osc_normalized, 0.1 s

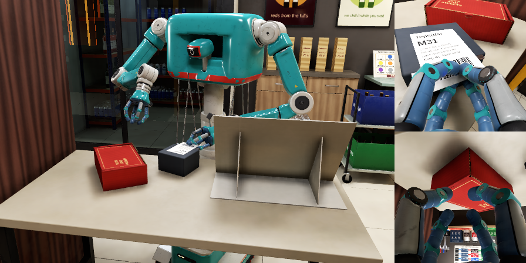R 427 -138 152, 56 8 -82, 46 79 39, 29, tips 0 -21 123, 21 0 123, 0 21 123, -21 0 123. L 362 98 76, 86 -46 -24, -13 -64 76, 1, tips 0 7 124, 10 0 123, 0 -7 124, -9 0 124. Base. Camera 1401 771 535, -81 -50 -31, -53 85 1

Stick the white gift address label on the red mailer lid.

[0.000, 0.000, 0.000, 0.000, 0.000, 0.000, 0.54, 0.000, 0.000, 0.000, 0.000, 0.000, 0.000, 0.000, 0.000, 0.000, 0.000, 0.000, 0.000, 0.000, 0.000, 0.000, 0.000, 0.000, 0.000, 1.00, 0.000, -0.027, -0.020, -0.042, 0.000, -0.027, 0.000, 0.042, -0.034, 0.044, 0.000, -0.029, 0.000, 0.000, 0.000]
